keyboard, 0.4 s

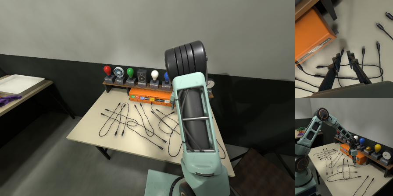R 229 620 531, 8 99 14, 86 0 -51, 26. Base. Camera 1512, 0 68 73, 100 0 0

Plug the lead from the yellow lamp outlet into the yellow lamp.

> a4 f2 w10 e24
